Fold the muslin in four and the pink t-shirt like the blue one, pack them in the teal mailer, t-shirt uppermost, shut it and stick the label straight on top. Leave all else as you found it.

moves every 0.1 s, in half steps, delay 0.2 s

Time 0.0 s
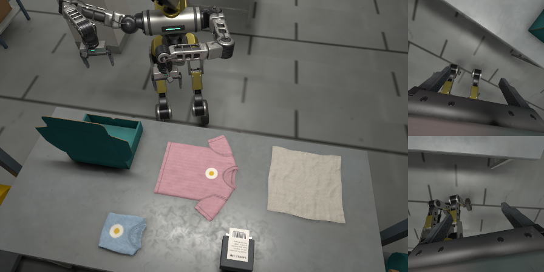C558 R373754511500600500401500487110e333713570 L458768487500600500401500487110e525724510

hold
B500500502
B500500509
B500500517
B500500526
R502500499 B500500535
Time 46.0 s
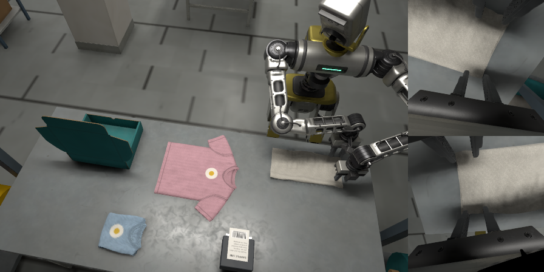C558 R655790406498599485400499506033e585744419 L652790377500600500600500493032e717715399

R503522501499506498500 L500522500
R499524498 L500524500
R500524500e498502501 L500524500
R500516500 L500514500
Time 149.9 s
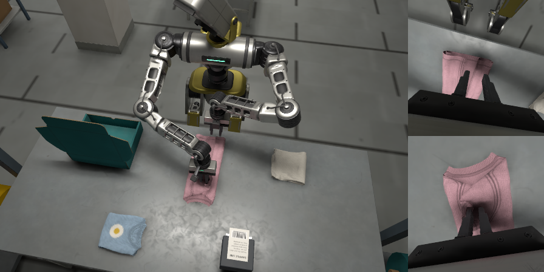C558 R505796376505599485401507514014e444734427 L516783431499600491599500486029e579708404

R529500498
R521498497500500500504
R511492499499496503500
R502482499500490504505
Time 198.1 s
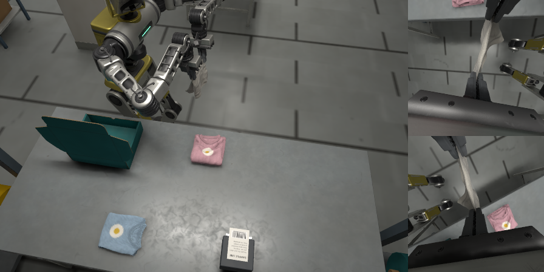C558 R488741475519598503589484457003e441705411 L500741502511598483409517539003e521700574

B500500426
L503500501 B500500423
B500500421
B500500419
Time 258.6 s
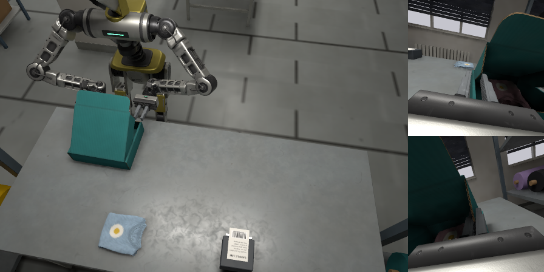C558 R358767437479490403402505520003e302750498 L430767439476497403403508524023e509745477

L523486471510514481506
L514488464511516480500
L511488459511516480503
L506488455510516481500e523444508
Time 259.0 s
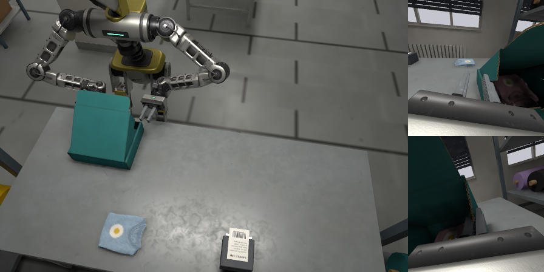C558 R358767438479490403402505520003e302750498 L436763433466509406409520535029e521730481

L503490457512516481500
L501488461511514480500
L499486466511514480505
L497484470511516480500
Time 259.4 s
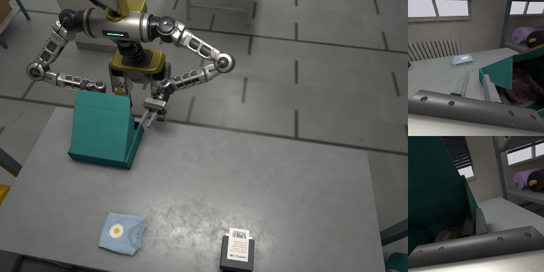C558 R358767438479490403402505520003e302750498 L437761424458520411416528546032e524721483

L495482475511516480504
L493478479511516480500
L491476480511516480503
L491476480511514480500
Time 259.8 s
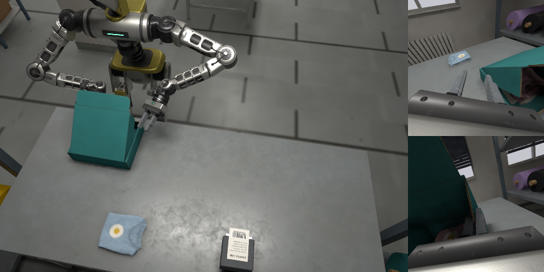C558 R358767438479490403402505520003e302750498 L436756418452536420428537559041e526712484

L490476483511514480503
L492476486511516480500
L492474491511516480503
L492474493511516480500
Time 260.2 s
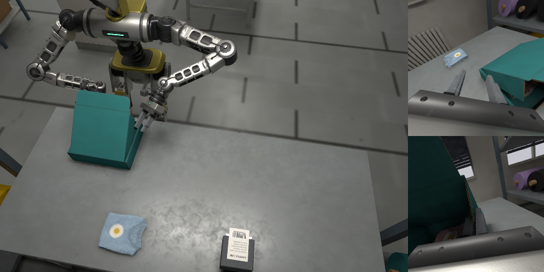C558 R358767438479490403402505520003e302750498 L434751414450548428440541569047e525706481

L492474498513516479504
L490472503511514480500
L488472507511514480504e483464487
L484470512512516481500e480468486
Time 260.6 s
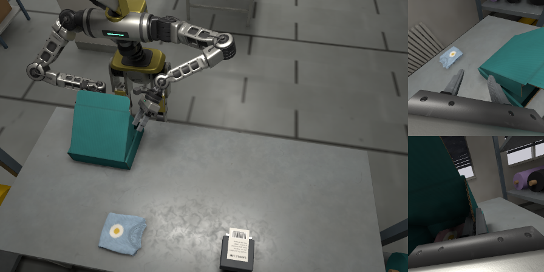C558 R358767438479490403402505520003e302750498 L432744413451562440457543579054e522693478

L478466515512516481504
L476466518511514480500
L472468520511514480504
L469472522511516480500
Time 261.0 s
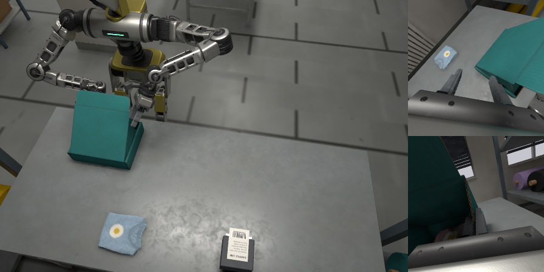C558 R358767438479490403402505520003e302750498 L428737416454574451472541587062e517684474

L467476523512516481504
L466484524511516482500
L464490525510514481504
L463496528510514481500
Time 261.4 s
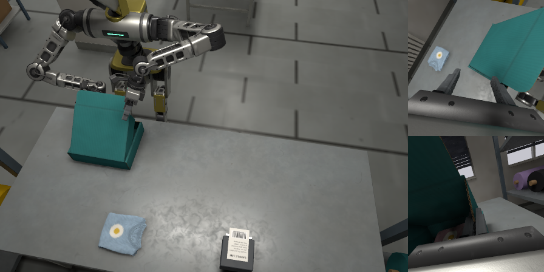C558 R358767438479490403402505520003e302750498 L421732421461584463488536593070e508677470

L458500531509512483503e448470477
L454504536510512485500e443472477
L448504539510512485503e437472478
L446502542508512486500
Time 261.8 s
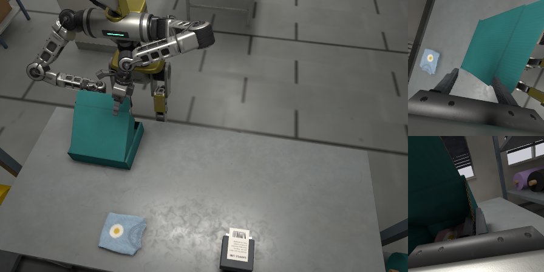C558 R358767438479490403402505520003e302750498 L412732428469591472502530595077e497670464

L446502542508510486500
L465502527506506490500
hold
hold
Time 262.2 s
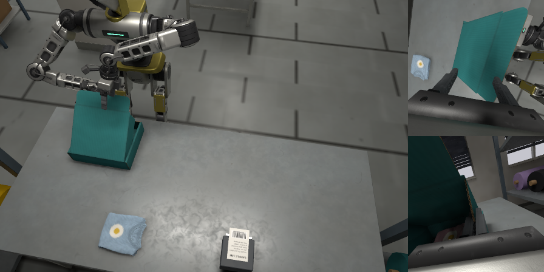C558 R358767438479490403402505520003e302750498 L402732436476595479511524596080e486666461

hold
hold
hold
L501520502
L499538503499500503500
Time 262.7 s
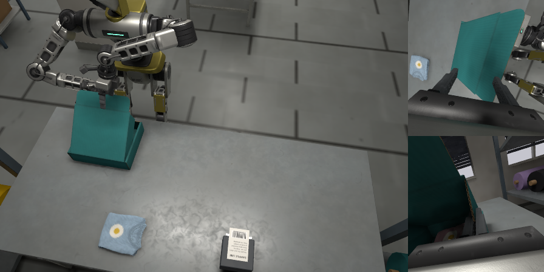C558 R358768438479490403402505520003e302750498 L401732436477595480511523597080e484666460

L500542504
L500538504
L500534504e493504495
L500532504
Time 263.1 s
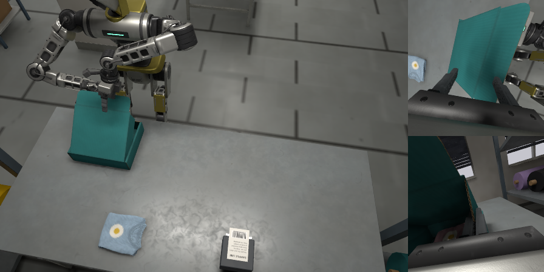C558 R358768438479490403402505520003e302750498 L401740437475595480511524597080e484669459

L502528503
L501528502
L501532497
L499534494
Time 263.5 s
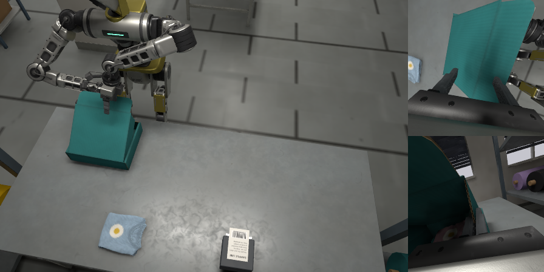C558 R358768437479490403402504521003e302750498 L402744438476595480511523597080e483669458

L499534489
R504498502501498497507 L497532486
L496530481
R505498501 L494528478
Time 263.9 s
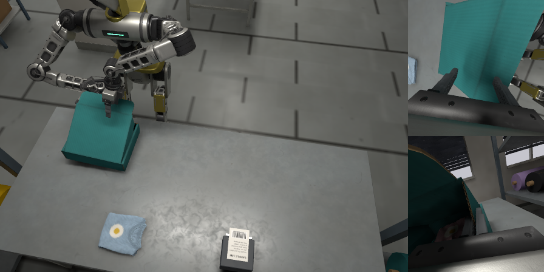C558 R358768437477490403403504523004e302751497 L402751438476595481512522597080e482673456

L494524473
L494524469
L497518474
R509498504499490498507
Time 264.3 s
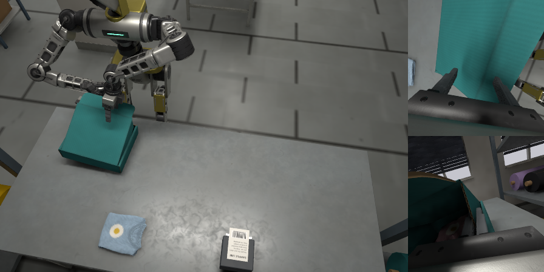C558 R357768437475491404403504525005e303751497 L401755434476595482512521597081e480676454

R507498505499490498500
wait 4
R507498505
hold
hold
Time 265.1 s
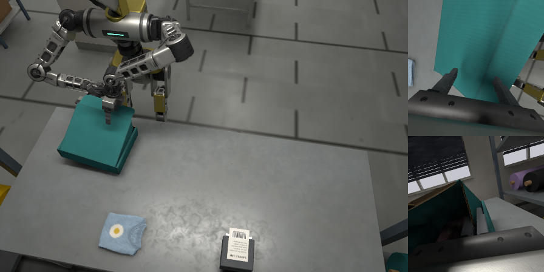C558 R357768437475491404403504525006e303751497 L401755434476595482512521597081e480676453

L500500496e496488505
L501496502491498500500
L501490506489498501500
L500486509
L500480509
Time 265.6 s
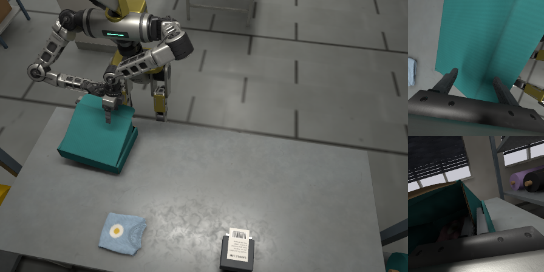C558 R357768437476490403403504524006e302751497 L401754435476595479511524596080e480674455

L500476507
R504500502500496500507 L500474504
L501472502
R500500500499500498507 L500474500
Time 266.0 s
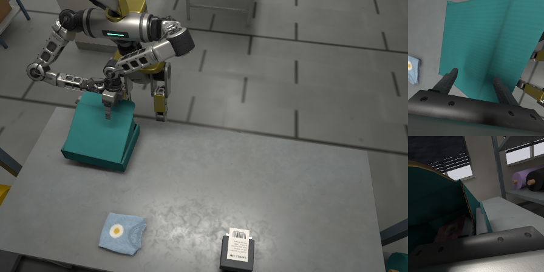C558 R358768437479491403402505521004e302750498 L401749437476594478511526596080e482671456

R499498498497500499507 L499476498
L500476496
L500476496
L500474496
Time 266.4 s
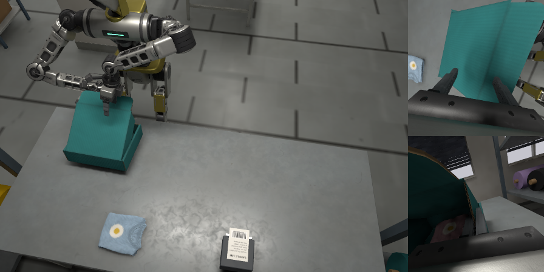C558 R358768437479491403402505520003e302750498 L401744436476594477511526596080e483669458

L500470496e500486509
L500468496
L498470497
L499482498
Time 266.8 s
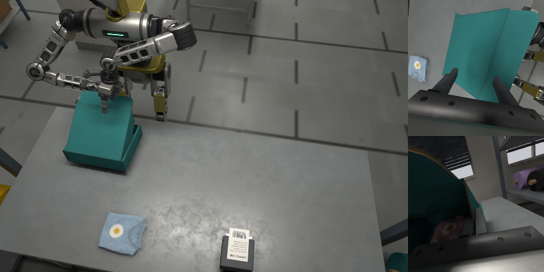C558 R358768437479491403402505521003e302750498 L401737435476594477511526596080e483667460

hold
L500498500
hold
R501500502500500500500 L500500500
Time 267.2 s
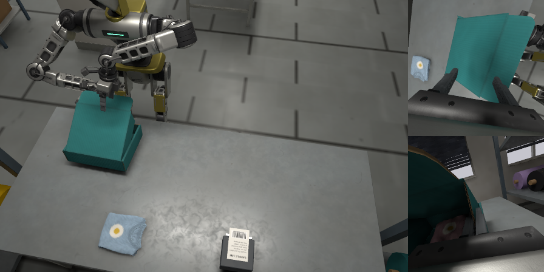C558 R358768437479491403402505521003e302750498 L401735435476594477511526596080e484667460

R499502503503500498500
R500502504510500497500
R500502504511500496500
R502500503510500497500
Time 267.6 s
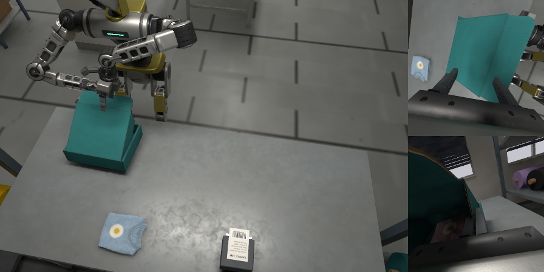C558 R358768438479495402402505521003e301750498 L401735435476594477511526596080e484667460

R501500502510500497500
R501500502510500497500
R500502500510498497500
R501502502510498497500
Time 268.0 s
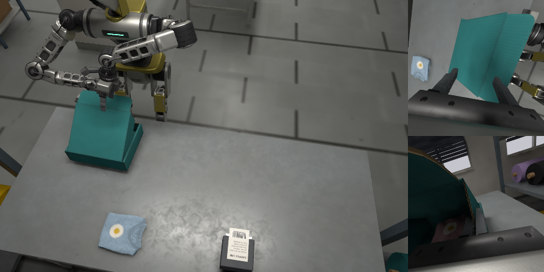C558 R358768438478504402403505522003e300749498 L401735435476594477511526596080e484667460

R499502503511500496500
R498502501510500497500
R500500500506500499500
hold
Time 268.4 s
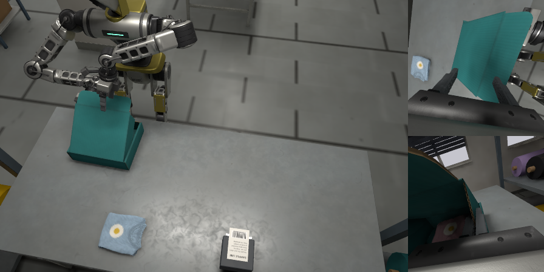C558 R358769438479512403402505521003e299748499 L401735435476594477511526596080e484667460

hold
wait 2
R501502502502500499510
R501502502502500499507
hold
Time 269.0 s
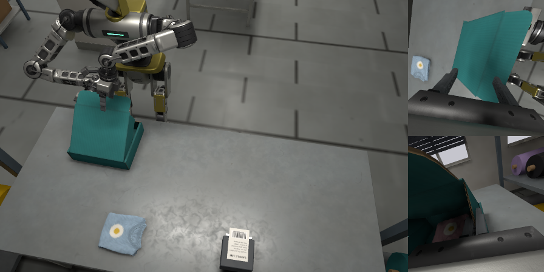C558 R358769438479513403402505522003e299748499 L401735435476594477511526596080e484667460

hold
R499500498500500500510
hold
hold
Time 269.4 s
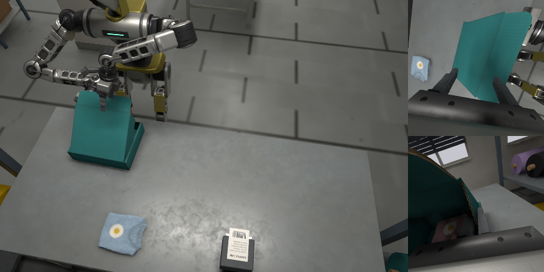C558 R358769439479513403402505522011e299748499 L401735435476594477511526596080e484667460

hold
R500498500494498501500
R499496498487498505500e500498496
R498498497484496509500
